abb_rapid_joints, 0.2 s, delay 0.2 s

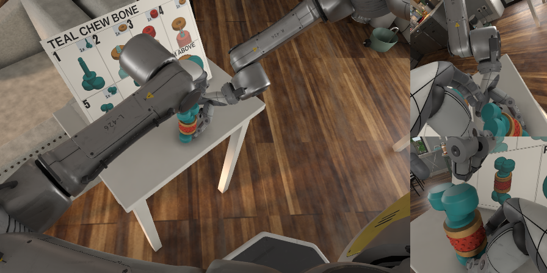R joints 77 28 -115 72 -125 -16 -86, 570 80 19, -35 66 -67, 88 47 0, 12, tips 15 31 134, 17 68 135, 7 48 67, -11 46 60. L joints 50 51 -60 122 59 -56 6, 566 82 155, 9 2 -100, -34 94 -1, 47, tips 13 -19 134, 26 -82 135, 8 -82 136, -11 -44 71. Torso joints 725. Base. Camera 179 313 691, 43 -33 -84, -53 -84 6
T_ROB_R: MoveAbsJ [77.0,27.6,-115.1,72.4,-125.3,-16.2,-86.3], vmax, fine, tool0;
T_ROB_R: g_MoveTo 11.7;
T_ROB_R: Set_thumb [15.3,30.5,133.8];
T_ROB_R: Set_index [17.0,68.4,135.2];
T_ROB_R: Set_middle [7.2,48.5,67.3];
T_ROB_R: Set_ring [-10.8,46.5,59.9];
T_ROB_L: MoveAbsJ [49.5,51.4,-60.0,122.5,59.1,-56.1,5.9], vmax, fine, tool0;
T_ROB_L: g_MoveTo 46.9;
T_ROB_L: Set_thumb [13.4,-18.9,133.7];
T_ROB_L: Set_index [25.5,-81.8,135.1];
T_ROB_L: Set_middle [7.5,-82.3,135.6];
T_ROB_L: Set_ring [-10.5,-43.8,71.4];
Set_torso [725.2];
Set_base [0.0,0.0,0.0];

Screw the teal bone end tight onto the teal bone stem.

T_ROB_R: MoveAbsJ [77.0,27.5,-115.1,72.3,-125.3,-16.3,-86.2], vmax, fine, tool0;
T_ROB_R: g_MoveTo 0.0;
T_ROB_R: Set_thumb [13.3,38.9,131.8];
T_ROB_R: Set_index [17.9,61.3,133.4];
T_ROB_R: Set_middle [7.1,47.7,67.9];
T_ROB_R: Set_ring [-10.8,45.6,60.5];
T_ROB_L: MoveAbsJ [37.7,37.4,-56.3,127.0,16.4,-86.2,59.1], vmax, fine, tool0;
T_ROB_L: g_MoveTo 46.6;
T_ROB_L: Set_thumb [13.7,-18.8,133.8];
T_ROB_L: Set_ring [-10.5,-43.9,71.6];
Set_base [0.0,0.3,0.0];
